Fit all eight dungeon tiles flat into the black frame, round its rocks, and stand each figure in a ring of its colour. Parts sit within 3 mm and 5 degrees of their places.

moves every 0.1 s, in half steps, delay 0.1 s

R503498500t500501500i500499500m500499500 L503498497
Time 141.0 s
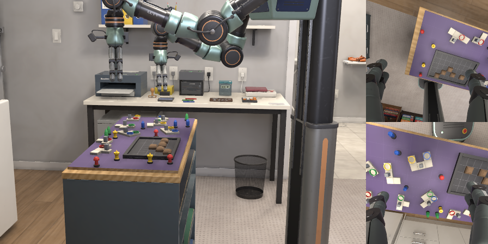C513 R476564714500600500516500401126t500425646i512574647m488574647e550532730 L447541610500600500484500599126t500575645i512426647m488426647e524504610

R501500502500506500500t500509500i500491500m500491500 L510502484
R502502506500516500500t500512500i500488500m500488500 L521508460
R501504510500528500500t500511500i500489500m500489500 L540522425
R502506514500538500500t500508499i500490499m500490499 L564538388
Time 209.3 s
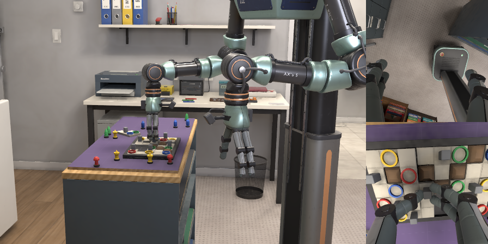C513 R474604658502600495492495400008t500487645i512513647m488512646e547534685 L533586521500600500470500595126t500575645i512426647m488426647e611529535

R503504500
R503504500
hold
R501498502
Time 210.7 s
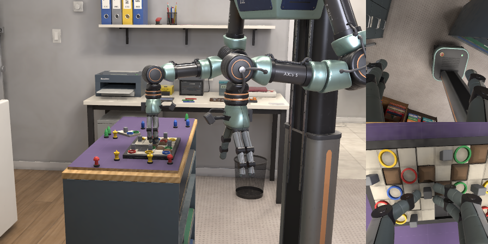C513 R474605658502600495492495400022t500480646i512519647m488518647e547534685 L533586521500600500470500595126t500575645i512426647m488426647e611529535

hold
hold
R503492500
R501486502
R498472507500502500500
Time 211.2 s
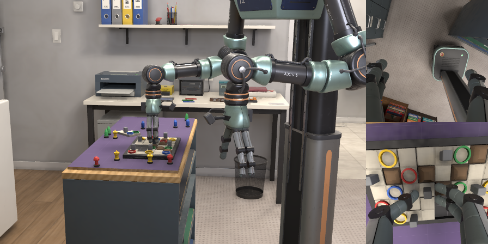C513 R474605658502600495492495400026t500478646i512521647m488521647e547534685 L533586521500600500470500595126t500575645i512426647m488426647e611529535

R492462515500506500500
R473470542498516501500
R454486572498528501500
R437494601498540501500
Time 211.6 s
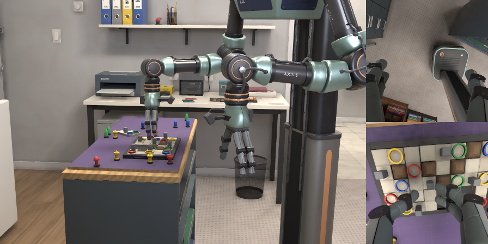C513 R471599662502600494487495401026t500478646i512521647m488521647e545532690 L533586520500600500470500595126t500575645i512426647m488426647e611529535

R429498613497546503500
R423498618497548503500
R426500616497548503500
R426500613500548503500
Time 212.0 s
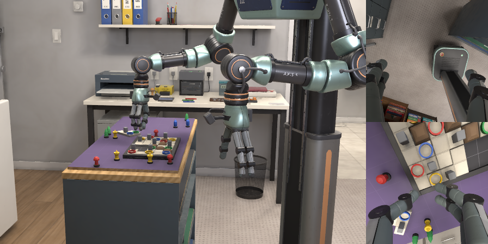C513 R457599684499600493457493410026t500478646i512521647m488521647e534524706 L533586521500600500470500595126t500575645i512426647m488426647e611529535

R432504608501544504500
R448508583501534504500
R467510556500524503500
R487506525
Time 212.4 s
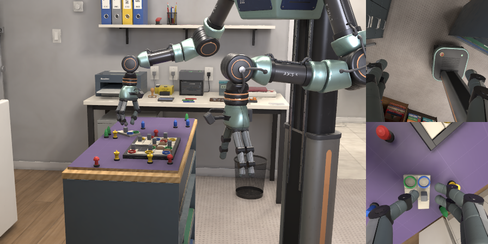C513 R443600705495600493432491427026t500478646i512521647m488521647e522518710 L533586521500600500470500595126t500575645i512426647m488426647e611529535

R497500508
hold
hold
hold
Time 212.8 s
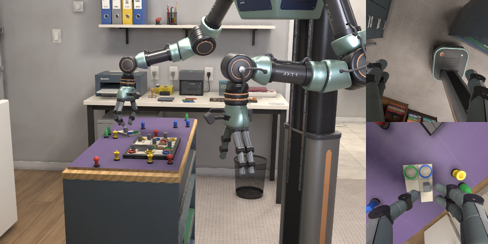C513 R441601709494600493429491430026t500478646i512521647m488521647e519517709 L533586521500600500470500595126t500575645i512426647m488426647e611529535

hold
R503498497
R502498496
hold
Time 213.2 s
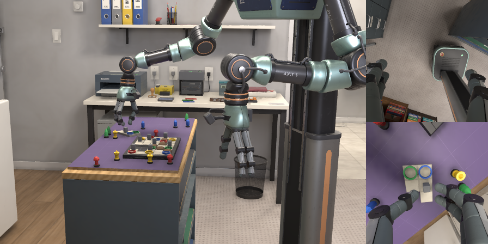C513 R441601708494600493429491430026t500478646i512521647m488521647e520517709 L533586521500600500470500595126t500575645i512426647m488426647e611529535

hold
R503498500
hold
R503506500t500506500i500494500m500495500
R503522500503502500500
R503530500t500506500i500494500m500495500
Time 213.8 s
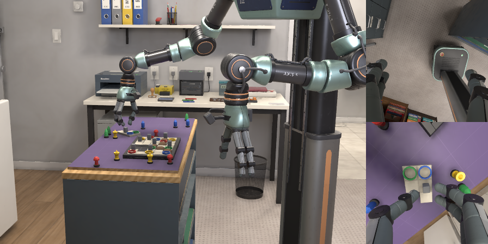C513 R441602708494600493429491430024t500479646i512520647m488520647e519518709 L533586521500600500470500595126t500575645i512426647m488426647e611529535

R503524500t500506500i500494500m500495500
R503514500t500506500i500494500m500495500
R503506500t500506500i500494500m500495500
Rt500501500i500499500m500498500
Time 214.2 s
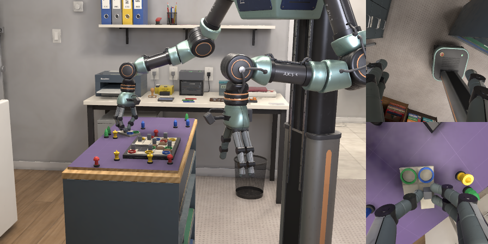C513 R441607708494600494428492431010t500486646i512513647m488514647e518519706 L533586521500600500470500595126t500575645i512426647m488426647e611529535

Rt500504498i500496498m500497499
R503498500t500506497i500495497m500496498
R502492499
R500478500
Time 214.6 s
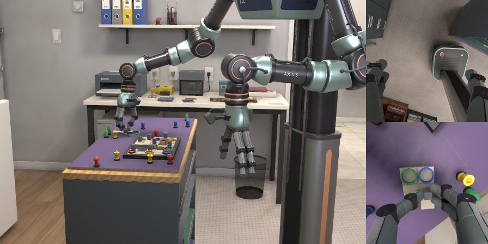C513 R441607708494600495429492431008t500487646i512512647m488513647e518519706 L533586521500600500470500595126t500575645i512426647m488426647e611529535

R501464502
R503456500
R504452499
R502462499
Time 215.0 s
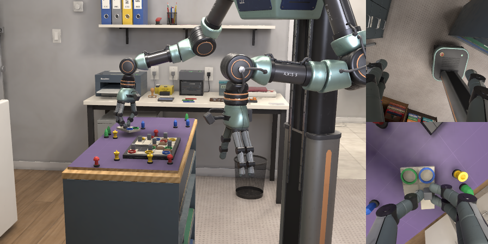C513 R441601708494600495429492431008t500487646i512512647m488513647e520518709 L533586521500600500470500595126t500575645i512426647m488426647e611529535

R503480500
hold
hold
hold
